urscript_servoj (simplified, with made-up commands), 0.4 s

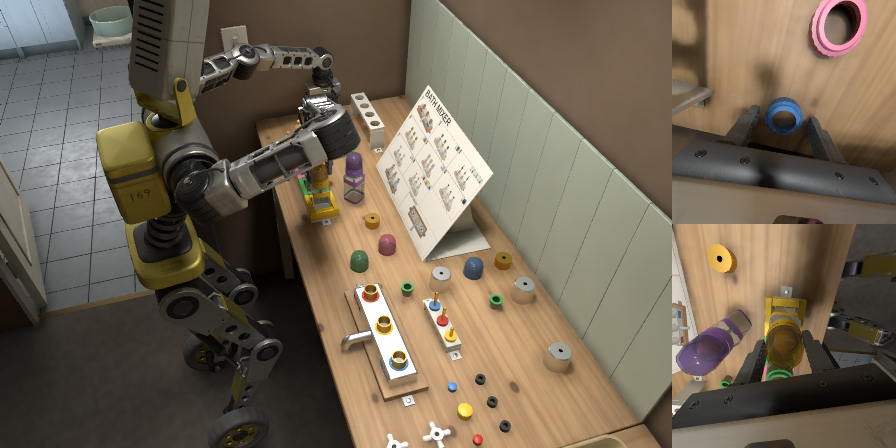R joints 113 14 -115 104 -71 68 160, 386 -17 138, 0 0 -100, -98 -18 0, 49. L joints 85 32 -120 27 118 -72 78, 582 418 22, 0 0 -100, -100 8 0, 66. Torso joints 408. Base. Camera -34 -1116 1076, 28 66 -69, 91 -41 -3
right: servoj([1.9740, 0.2529, -2.0000, 1.8069, -1.2410, 1.1904, 2.7976])
right: rq_move(141)
left: servoj([1.4899, 0.5525, -2.0953, 0.4779, 2.0552, -1.2613, 1.3530])
left: rq_move(101)
set_torso([0.408])
set_base([0.000, 0.000, 0.0000])

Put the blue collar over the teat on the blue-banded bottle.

right: servoj([1.9728, 0.2525, -2.0008, 1.8068, -1.2426, 1.1894, 2.7983])
right: rq_move(115)
left: servoj([1.4677, 0.5365, -2.0857, 0.4433, 2.0578, -1.2584, 1.3378])
left: rq_move(150)
